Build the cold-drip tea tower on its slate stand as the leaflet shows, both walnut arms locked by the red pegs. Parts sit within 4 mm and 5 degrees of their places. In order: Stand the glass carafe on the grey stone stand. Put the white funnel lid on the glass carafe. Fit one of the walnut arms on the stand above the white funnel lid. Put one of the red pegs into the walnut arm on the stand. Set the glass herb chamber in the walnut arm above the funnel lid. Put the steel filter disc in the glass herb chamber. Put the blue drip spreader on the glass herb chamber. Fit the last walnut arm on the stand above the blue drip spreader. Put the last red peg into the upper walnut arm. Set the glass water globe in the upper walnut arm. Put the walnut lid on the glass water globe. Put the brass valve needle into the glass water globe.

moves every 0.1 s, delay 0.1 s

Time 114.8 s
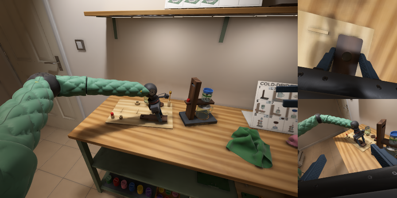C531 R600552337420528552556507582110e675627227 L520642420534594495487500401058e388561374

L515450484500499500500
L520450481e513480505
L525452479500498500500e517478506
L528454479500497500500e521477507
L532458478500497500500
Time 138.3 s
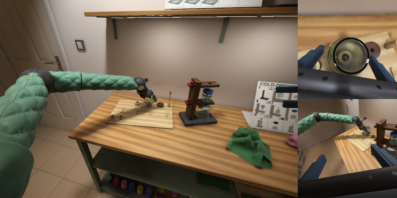C531 R600552337420528552556507582110e675627227 L501636471532582548583500444110e385556372

L499499499500500500460
L499498499500500500460
L500498499500500500490
L499498499500500500490
L500498499500500500490
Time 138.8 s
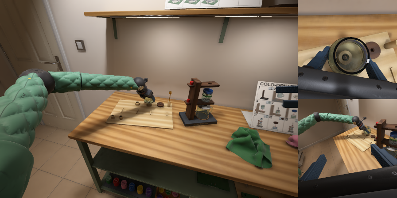C531 R600552337420528552556507582110e675627227 L501636471532582547583500444082e385556372

hold
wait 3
L499488499
L499476499
L500465498e502487500
L501459495e502485500
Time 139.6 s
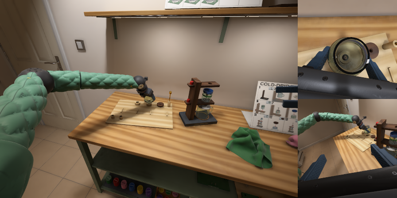C531 R600552337420528552556507582110e675627227 L501630470532582547583499444082e384553371

L504452490500501500500e501482499
L508447486500503501500e502480499
L512447483e506481501
L517446480500502500500e507481501
L521451478500502500500e511483503
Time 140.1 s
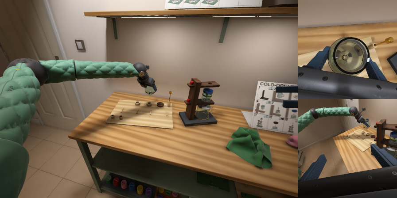C531 R600552337420528552556507582110e675627227 L505609466533582547582500442082e382544369

L524452478500503500500e515480504
L528455478
L532455477500502500500
L534459477500502501500
L536461477500502500500
